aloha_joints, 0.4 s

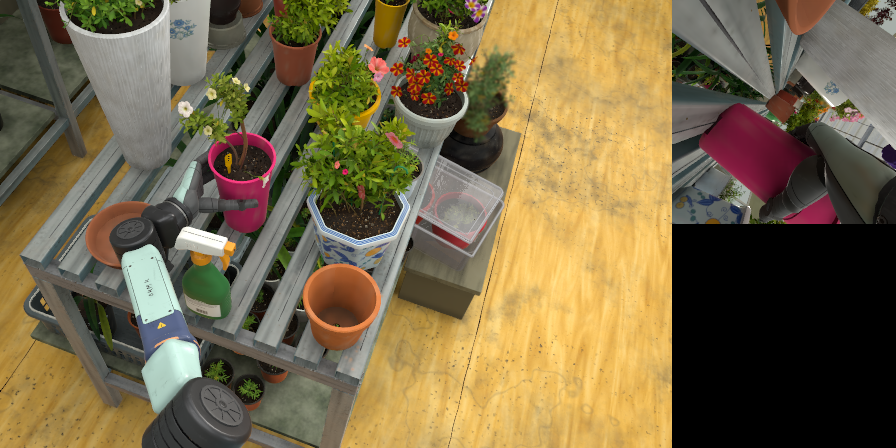R joints 18 84 -42 30 -52 56 15, 617 -566 112, -66 -75 -6, 75 -65 -7, 96, tips 15 -9 124, 21 104 125, 4 101 125, -13 102 121, -28 105 102. Camera 172 61 1053, 22 -55 -81, -88 -48 8
[0.307, 1.474, -0.725, 0.524, -0.899, 0.983, 0.266, 1.00, 0.015, -0.009, 0.124, 0.021, 0.104, 0.125, 0.004, 0.101, 0.125, -0.013, 0.102, 0.121, -0.028, 0.105, 0.102]

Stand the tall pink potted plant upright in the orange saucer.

[0.302, 1.461, -0.725, 0.532, -0.900, 0.979, 0.261, 0.84, 0.015, 0.031, 0.126, 0.021, 0.082, 0.128, 0.005, 0.083, 0.125, -0.012, 0.092, 0.123, -0.028, 0.104, 0.101]
